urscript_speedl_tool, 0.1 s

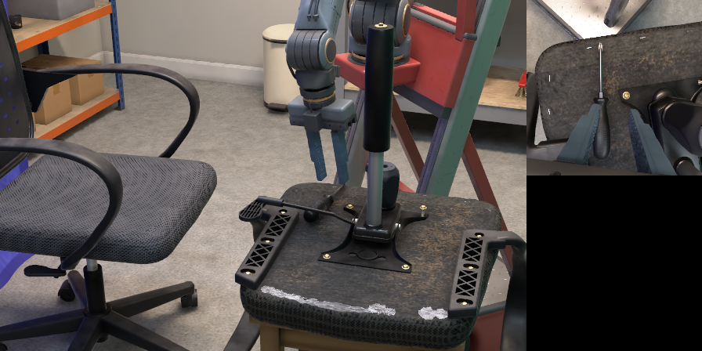R 128 734 1638, 17 98 7, 82 -10 -57, 41. Camera 1443, -1 41 91, 100 2 0

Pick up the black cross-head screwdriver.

speedl(in_tool([-0.081, -0.027, 0.040, 0.22, -0.31, -0.30]), a=5)
rq_move(173)
